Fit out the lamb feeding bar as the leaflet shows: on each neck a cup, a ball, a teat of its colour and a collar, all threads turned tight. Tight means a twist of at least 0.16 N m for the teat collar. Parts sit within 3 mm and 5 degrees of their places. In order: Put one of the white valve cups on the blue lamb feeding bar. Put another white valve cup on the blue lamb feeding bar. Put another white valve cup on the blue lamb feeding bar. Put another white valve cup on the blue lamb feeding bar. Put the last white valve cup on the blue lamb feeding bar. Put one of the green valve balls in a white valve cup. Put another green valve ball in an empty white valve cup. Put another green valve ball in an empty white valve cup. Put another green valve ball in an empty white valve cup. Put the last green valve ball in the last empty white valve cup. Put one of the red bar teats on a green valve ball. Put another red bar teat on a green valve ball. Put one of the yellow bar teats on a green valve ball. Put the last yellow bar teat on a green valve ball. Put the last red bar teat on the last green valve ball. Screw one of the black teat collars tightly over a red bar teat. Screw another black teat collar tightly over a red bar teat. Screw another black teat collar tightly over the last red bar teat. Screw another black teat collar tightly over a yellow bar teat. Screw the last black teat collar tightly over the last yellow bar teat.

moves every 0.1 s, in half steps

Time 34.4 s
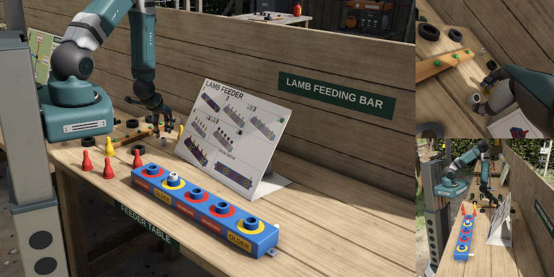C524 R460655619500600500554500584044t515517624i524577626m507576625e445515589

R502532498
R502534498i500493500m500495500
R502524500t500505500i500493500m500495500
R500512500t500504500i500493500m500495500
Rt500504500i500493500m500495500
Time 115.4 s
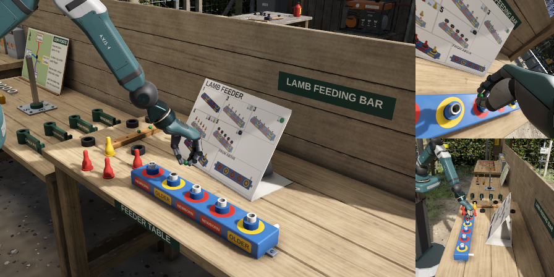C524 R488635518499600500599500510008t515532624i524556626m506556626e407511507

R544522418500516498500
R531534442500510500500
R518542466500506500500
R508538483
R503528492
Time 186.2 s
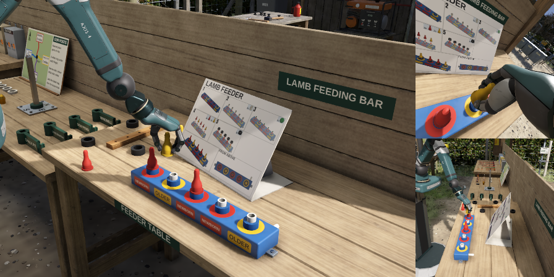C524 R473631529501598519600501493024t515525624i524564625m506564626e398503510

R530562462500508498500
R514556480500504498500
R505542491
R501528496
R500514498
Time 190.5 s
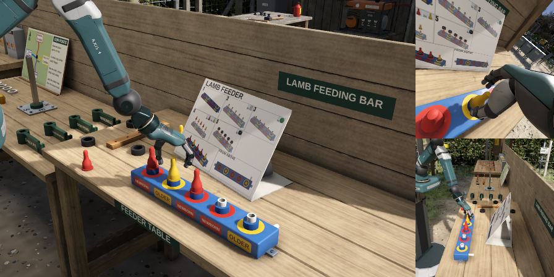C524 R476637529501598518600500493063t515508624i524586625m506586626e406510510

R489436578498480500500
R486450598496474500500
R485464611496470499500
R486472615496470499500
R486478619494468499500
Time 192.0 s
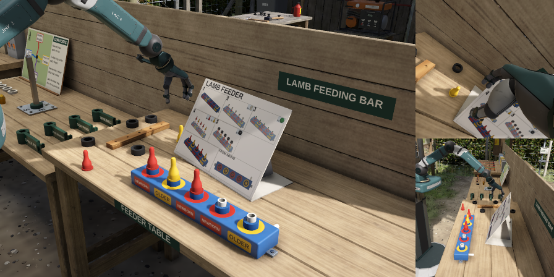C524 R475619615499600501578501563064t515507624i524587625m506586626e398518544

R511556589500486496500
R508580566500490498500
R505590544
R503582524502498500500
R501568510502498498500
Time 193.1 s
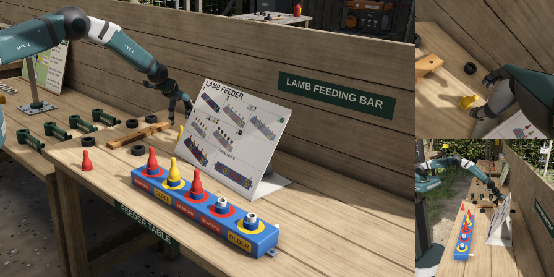C524 R476646628500600500573500568064t515507624i524587625m506586626e404544555

hold
R500516500t500506500i500495500m500495500
R500534500
R502554500t500506500i500495500m500495500
R502564500t500505500i500495500m500495500
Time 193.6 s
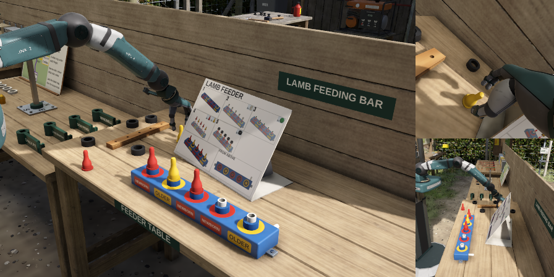C524 R477654628500600500573500568053t515513624i524581626m506581626e405549556

R500560500t500504500i500495500m500495500
R500550500500500500500t500504500i500495500m500494500
R500536500t500504500i500495500m500494500
R500522498t500504500i500495500m500494500
R500510500t500504500i500494500m500494500
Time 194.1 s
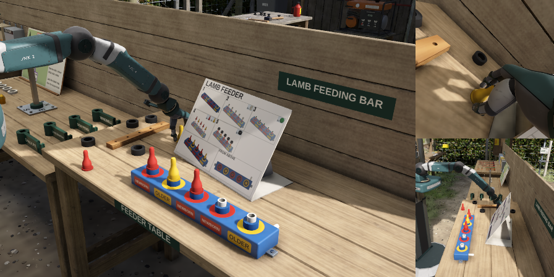C524 R477664628500600500573500568039t515519624i524573626m506572626e406559557

Rt500504500i500494500m500494500
Rt500504500i500494500m500494500
Rt500504500i500494500m500494500
Rt500504500i500494500m500494500
Rt500501500i500494500m500497500
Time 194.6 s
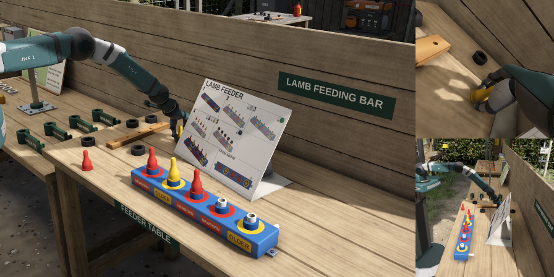C524 R477664628500600500573500568027t515523625i524565626m506564626e406560557

Ri500499500m500498499
Rt500507499i499498499m500497498
Rt501513497i499496498m500495497
Rt501515497i499494498m500494498
Rm500494498
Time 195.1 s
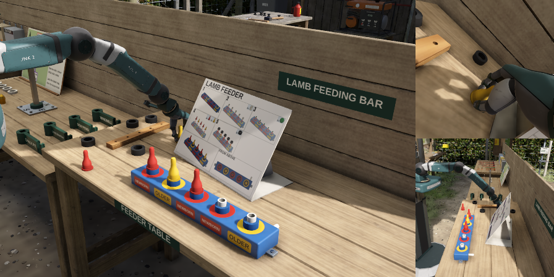C524 R477664628500600500573500568024t515524624i524564625m506563625e406560557

Ri499493498m500493498
R500496500
R500478500
R500456498
R500428498
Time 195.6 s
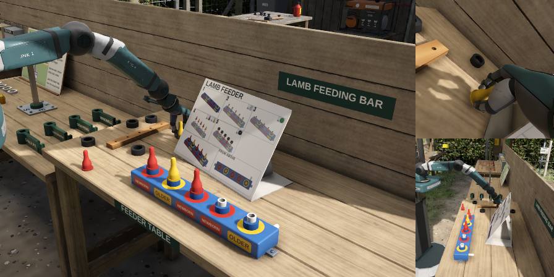C524 R476658628500600500573500568024t515524624i524564625m506563626e406556557

R500408496
R501394496
R503390492500502500500
R502390486
R502392482498502502500
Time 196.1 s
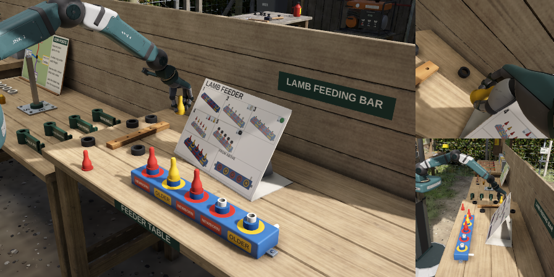C524 R477630626501600500574499568024t515524624i524564625m506563626e402535553

R503394473498504502500
R506398463500506500500
R510412446500508500500
R512432432500510500500
R514464418498512500500
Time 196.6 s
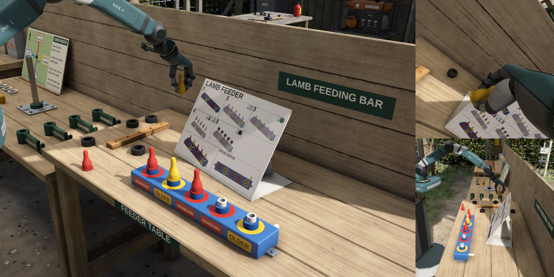C524 R479608612500600501578499562024t515524624i524564625m506563626e397517543

R517490405498514500500
R521508397498516500500
R527514394500516500500
R531516393500518500500
R533516393498518500500
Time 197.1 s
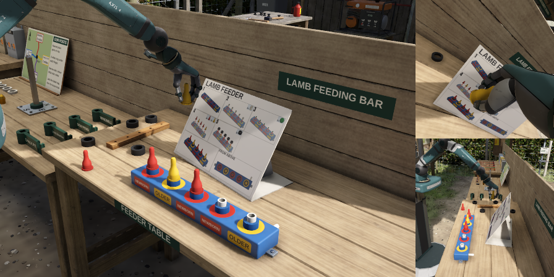C524 R485610586500600500587500550024t515524624i524564625m506563626e398510532

R535516393498518500500
R537518395500518500500
R537518395500520500500
R539516394500520500500
R539516394498518500500
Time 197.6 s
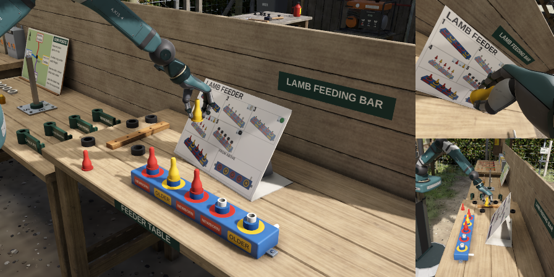C524 R495614558500600500594500534024t515524624i524564625m506563626e402509522

R539516394498518500500
R541516394500520500500
R541516394500520500500
R541516394500518500500
R541516394500518500500
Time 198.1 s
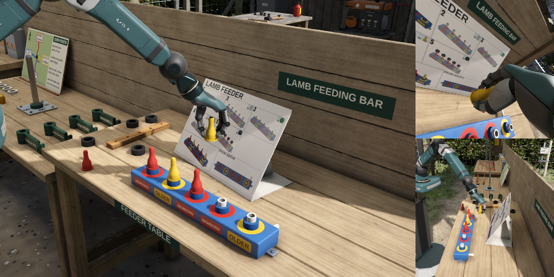C524 R506619531500600500599500517024t515524624i524564625m506563626e408513512

R541516394500518500500
R540516396500518500500
R542516396500518498500
R542518396500516498500
R540522396500516500500
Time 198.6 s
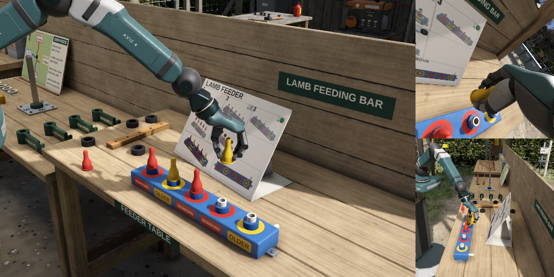C524 R517624504500600500600500500024t515524624i524564625m506563626e415520501

R540524396500516500500
R540528398500516498500
R538532401500514498500
R535540409500512500500
R530546420500510500500
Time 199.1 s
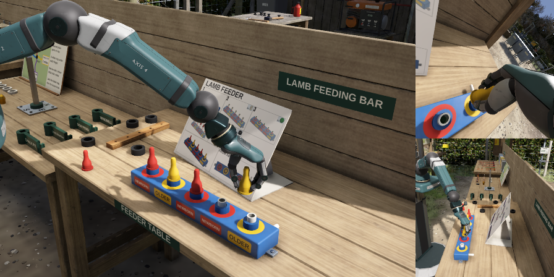C524 R527633479499600500599501487024t515524624i524564625m506563626e422534490

R521548443500508498500
R514546464
R506538481500502498500
R501526492
R500512498
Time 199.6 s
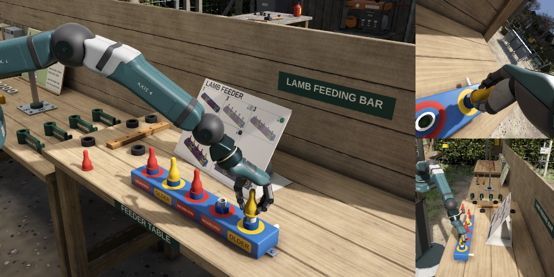C524 R530643472500600500599500484024t515524624i524564625m506563626e425545486

Rt502514497i499494499
R500500500500500500500
hold
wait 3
R500500500
R502502500
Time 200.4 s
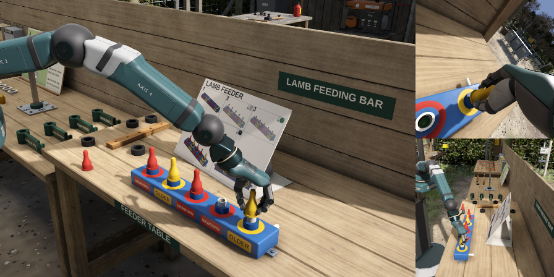C524 R530643472500600500599500484024t516524624i524564626m507563626e425546486

R502506500
R502508500
R500510500
R500510500
R500510500
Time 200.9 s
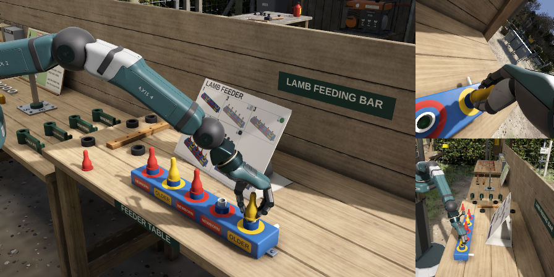C524 R530645472500600500599500484024t516524624i524564626m507563626e426548486

R500510500
R500510500t500513497i499493498
R500510500
R498508500
hold
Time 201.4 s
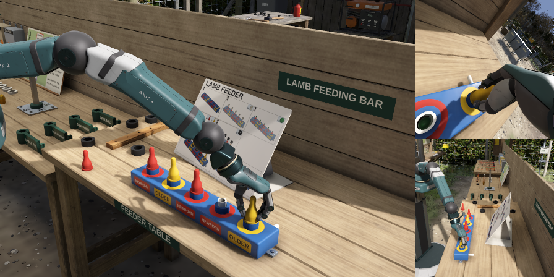C524 R530648472500600500599500484024t516524624i524564626m507563626e426550486

hold
Rt500510498i499495499m500495498
Rt500503499i500498499m500498499
Rt500499500i500501500m500501500
Rt500497500i500503500m500503500
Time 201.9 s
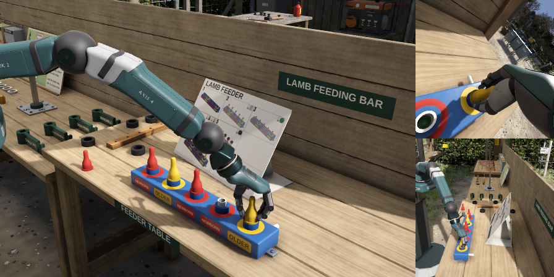C524 R530648472500600500599500484027t515522624i524565626m507564626e426550486

Rt500496500i500505500m500505500
Rt500494500i500510500m500511500
Rt500497500i500507500m500508500
Rt500501500m500504500
Ri499500500
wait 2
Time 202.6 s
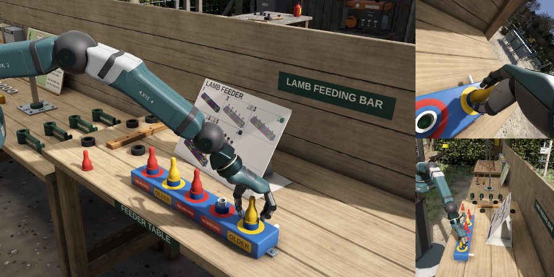C524 R530648472500600500599500484038t515520624i524573626m507574626e426550486

R500480500t500489500i500511500m500511500
R498456502t500487500i500514500m500513500
R491428511500498500500
R482412520
R468410538500496502500
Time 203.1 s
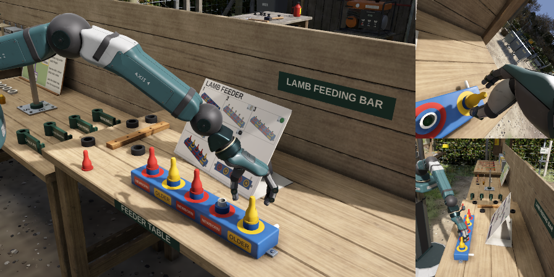C524 R528634474500600500599500485063t515508624i524587626m507586626e423538487

R452424554500492502500t500499500
R440444570500490502500
R433462579500488502500
R430478585500486504500
R428492585500486504500
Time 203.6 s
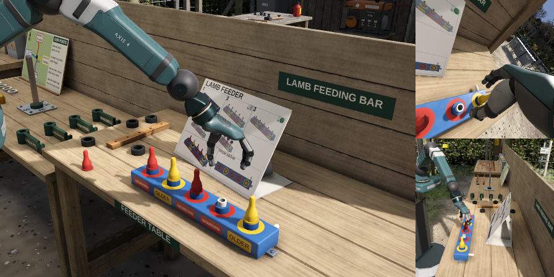C524 R514621490500600500600500493065t515507624i524587626m507587626e412516495

R426502588500486504500
R426506588500486504500
R426510586500484504500
R424510584500484504500
R421510582500484504500
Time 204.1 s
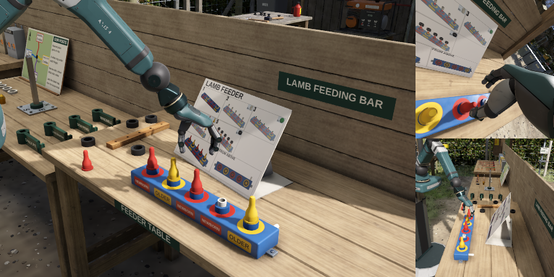C524 R492622514497600499600503508065t515507624i524587626m507587626e403506504

R419510580500484504500
R417512577500482502500
R415512575500482502500
R412510571500482504500
R410510570500482504500
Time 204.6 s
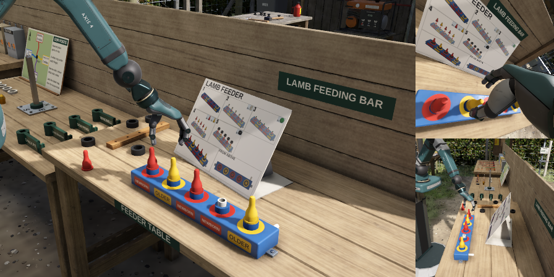C524 R470625533495600498597505524065t515507624i524587626m507587626e394500511

R408510568500480504500
R405510566499480504500
R405510562499480504500
R402510558500478504500
R400510557500478502500
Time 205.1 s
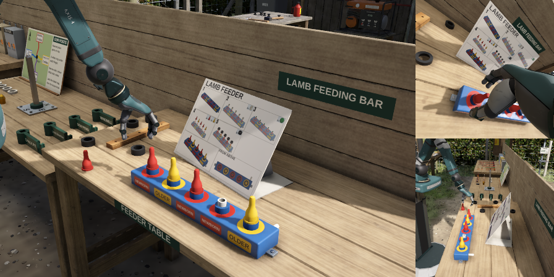C524 R445627549493600496591508542065t515507624i524587626m507587626e385495518

R398512555500476502500
R398514553499474504500
R398516553499474504500
R398520553500474502500
R400524553500472502500
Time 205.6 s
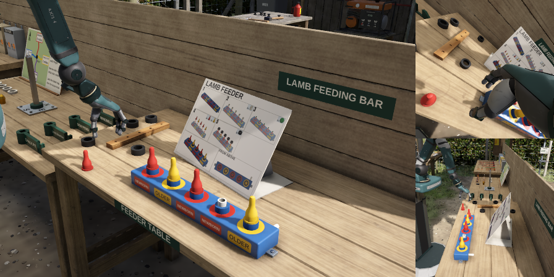C524 R421631560493600494580509559065t515507624i524587626m507587626e377494525

R407532550500472502500
R417538545500474502500
R434544534500480502500
R455544524500486502500
R474536515
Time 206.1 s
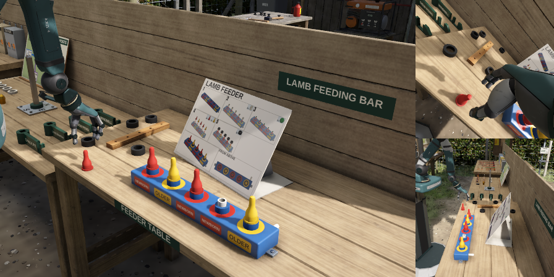C524 R399641570494599492564511576065t515507624i524587626m507587626e377499538

R487526508
R494514503500498500500
hold
R500502500500500500500
hold
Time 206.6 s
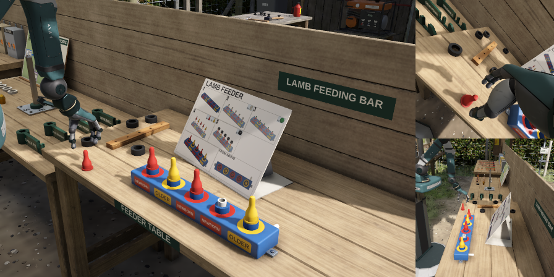C524 R398645571493599492563511577065t515507624i524587626m507587626e379502542

R500500500
hold
hold
hold
R500516500t500505500i500497500m500495500
R500536500
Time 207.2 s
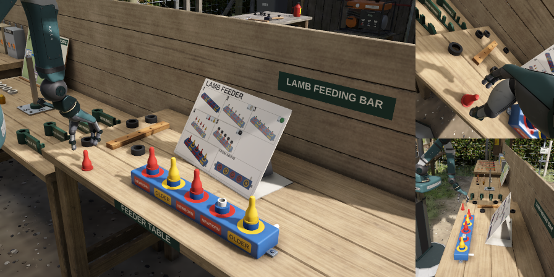C524 R398647571493599492563511577061t515509624i524586626m507584626e379503543

R502554500t500505500i500496500m500495500
R502564500t500504500i500496500m500495500
R500562498t500504500i500496500m500494500
R500552498t500504500i500496500m500494500
R500536498t500504500i500495500m500494500
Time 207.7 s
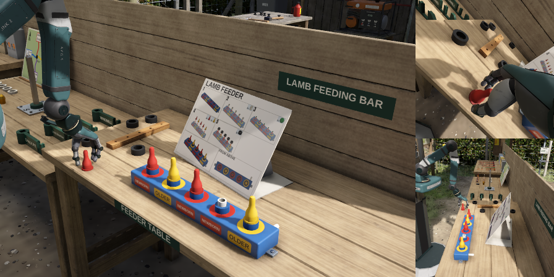C524 R398662571493599492563511577047t515515624i524580626m507576626e388518553

R500524500t500504500i500495500m500494500
R500512500t500504500i500495500m500494500
Rt500504500i500494500m500494500
Rt500504500i500494500m500494500
Rt500504500i500494500m500494500
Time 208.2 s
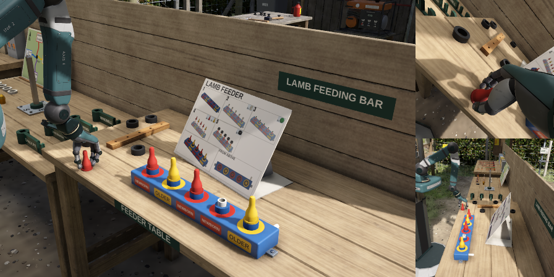C524 R398665571493599492563511577033t516521624i524571626m507566626e389521555

Rt499504500i500494500m500494500
Rt499505500i500494500m500494500
Rt499500500i500493500m500499499
Ri500493500
Ri500493500
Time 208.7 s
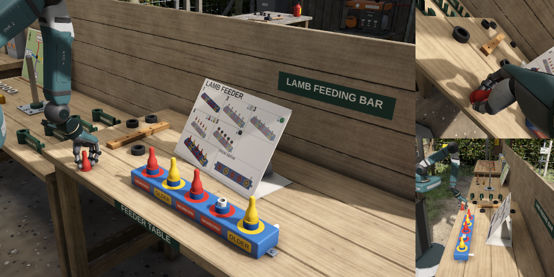C524 R398664571493599492563511577028t515520625i524562626m507564625e389521555

Rt501509499i500498499m500495499
Rt502514497i499497498m499493498
Rt502511498i499499498m500496499
Rt501511498i499497499m500495499
Rt500511498i499495499m500494498
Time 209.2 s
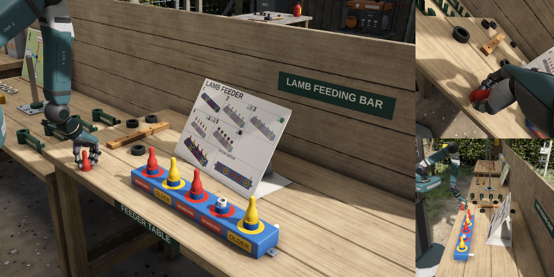C524 R398664571493599492563511577025t516522625i524563626m507563626e389521555

R500496500t500512498
R502480498
R505462495500502500500
R521448477500510500500t500513497i499494498m499493497
R541442459500520500500
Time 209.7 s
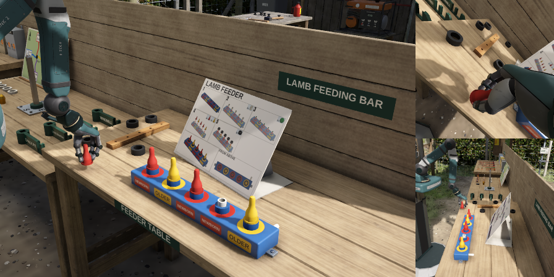C524 R401656568493599492567510574025t516523625i523563626m506562626e387514549

R559448442500526500500
R570456431500530500500t500514497
R575464424498532500500t500515497i499493498m500492497
R579470420498534500500
R581474418500534500500
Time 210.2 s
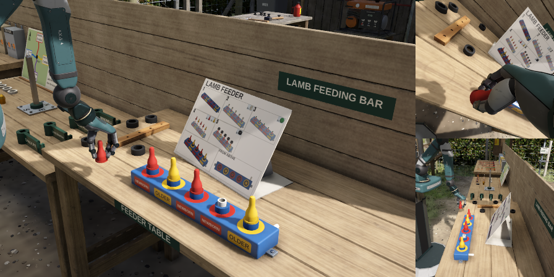C524 R419645550491599495585511552024t516523625i523562626m506562626e391503530

R582476417500532500500t499515497
R582478417500532498500
R582482415500530498500
R584482417498528500500
R582482417498526500500
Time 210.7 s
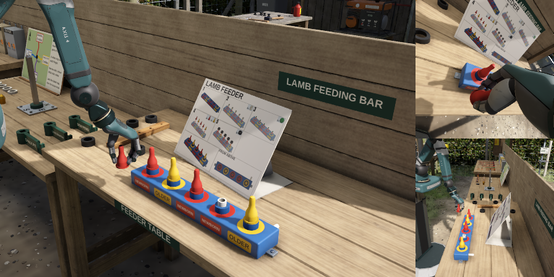C524 R440640530489599497596511526024t515523625i523562626m506562626e394500515

R582482417500526498500
R583482419500524498500
R585482421498522500500
R587480423498520500500
R588480427500518498500
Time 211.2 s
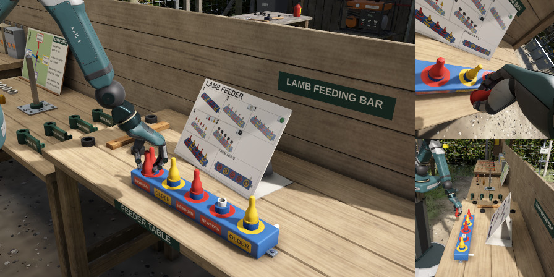C524 R463635511489599500599511506024t515523625i523562626m506562626e398502504

R588482429500516498500
R588482433500514500500
R591482438500512500500
R596482446500510498500
R599482456500506498500
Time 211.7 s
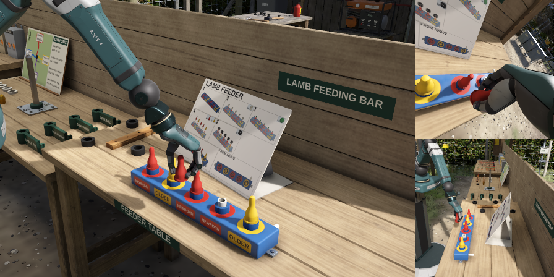C524 R488630495489599501599511494024t515523625i523562626m506562626e405508496

R605488467500504498500
R604498477
R593518483
R575538487500500498500
R547552492
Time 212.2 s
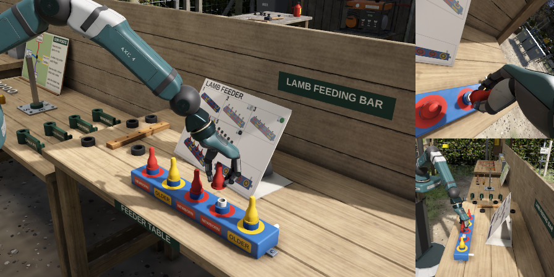C524 R510633490489599501599511493024t515523625i523562626m506562626e417524494

R524554497
R508542501
R500528502
R500514500
R498506500
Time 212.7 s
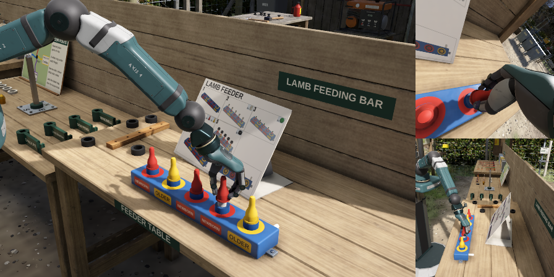C524 R513643490490599501599510493024t515523625i523562626m506562626e421532493

hold
hold
hold
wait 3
R502502498
R502504498
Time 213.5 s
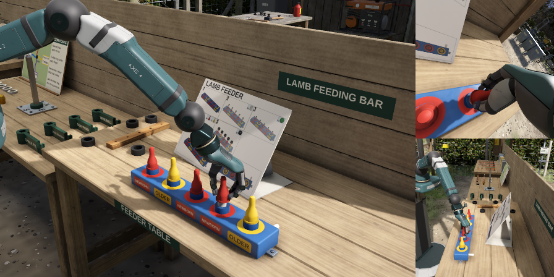C524 R513643490490599501599510493024t515523625i523562626m506562626e421532493

R500508498
R500510500
R500510500
R500512500
R500516500
